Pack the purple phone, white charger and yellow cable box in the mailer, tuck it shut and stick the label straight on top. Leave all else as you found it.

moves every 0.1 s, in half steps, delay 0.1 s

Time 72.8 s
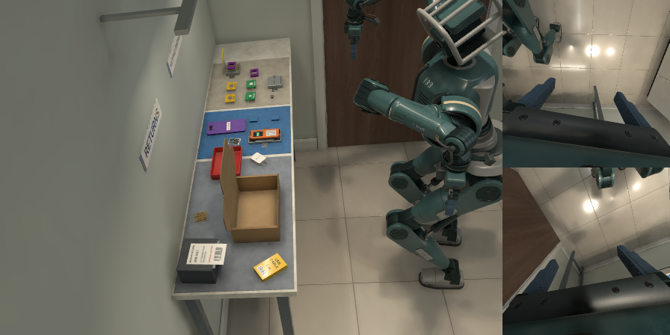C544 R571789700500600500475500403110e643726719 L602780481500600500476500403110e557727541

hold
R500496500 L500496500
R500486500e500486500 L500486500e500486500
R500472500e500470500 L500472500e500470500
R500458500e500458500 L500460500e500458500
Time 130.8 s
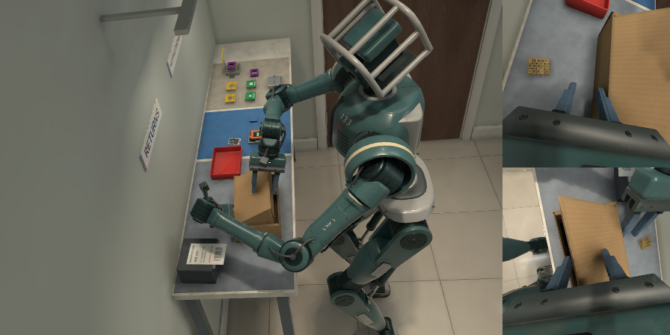C544 R469795515477591465403475499055e489770605 L436811511515580557599488491038e492778442

R503526500502502506500
R506528501500502507500
R504522502
R501510502500500500500
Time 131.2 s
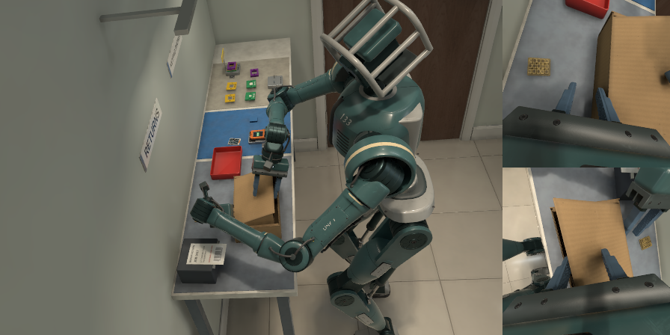C544 R470799515472590465405470500055e491772606 L436811511515580557599488491038e492778442

hold
R498506501
R500506500501500494521 L500498500502500499500
R510508500500500483500 L493486493505492497500
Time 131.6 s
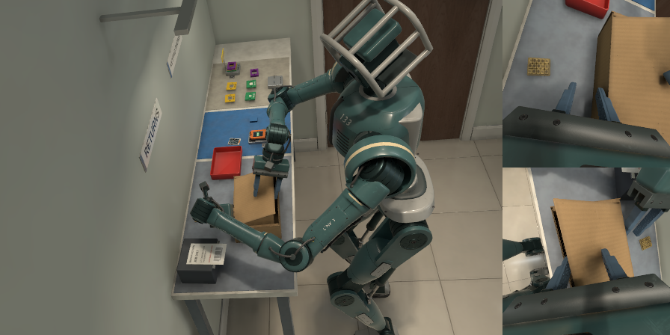C544 R470799515472590465405470499056e491772606 L436811511515580557599488491038e492778442

R520508500501500470500 L485470486511482492500
R519508499502500472500 L482456478519468489500
R512510499501500477500 L484450474526456484500
R509512499499500478500 L493444470530450481500
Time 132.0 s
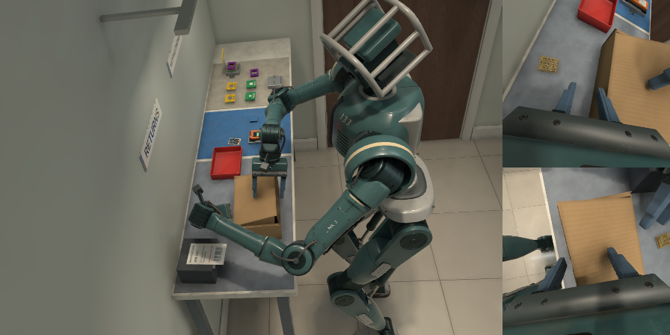C544 R473800515487593466401486499077e490772605 L433804508510573567598481506038e494778440

R509514499500500476500 L501446470531450478500
R507516500501500477500 L504450465531450475500
R506516501502498482500 L509454461532450472500e558524461
R504518499501500487500 L512462459531450471500
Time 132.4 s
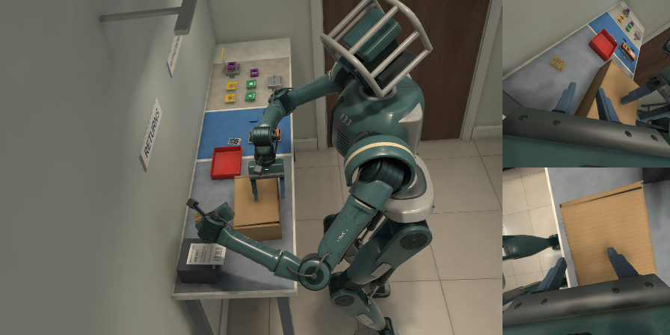C544 R474803515500594466400500499077e491774604 L433793500493557582585461534038e503782430

R504518499500500493500 L512468462529450472500
R504516499501500494500 L510474463529450472500
L509480464529450472500
L509484464527448473500
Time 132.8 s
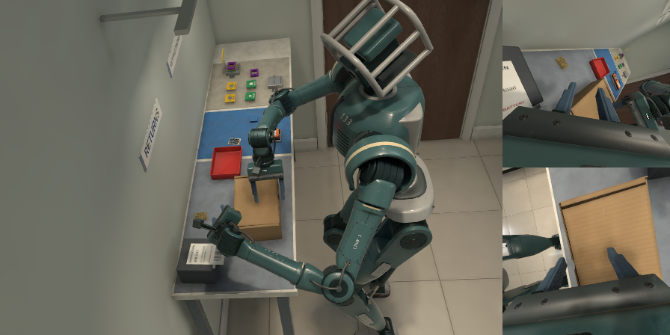C544 R474804515503594466400503499076e491774604 L436786491469541586554434551038e520787421

L507486465527446476500e571514476
L508488467528446477500e573514482
L507492465529446479500e574512486
L509494464529446482500e571512493
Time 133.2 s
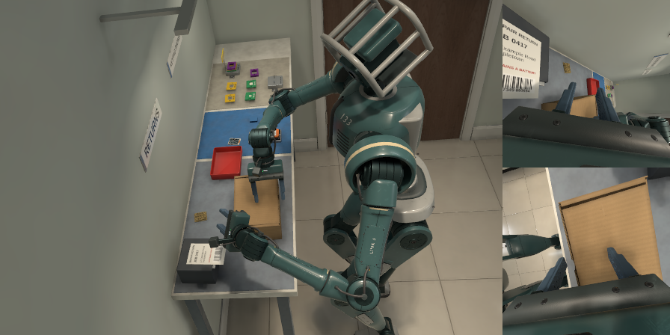C544 R474804515502594466400502499076e491774604 L438784485447533578525418552038e531789417

L509498464529444486500e572522508
L512500465532444489500e572540532
L513500463533444491500e571558565
L515502460534444493500e570570595
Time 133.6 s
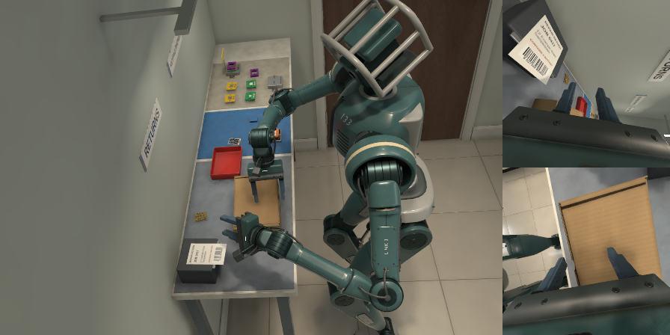C544 R474804515502594466400502499076e491774604 L440783477422525558498407537038e547793418

L516504457534446496500e565568618
L519510457533450494500
L518510460530456493500
L513510471521470495500
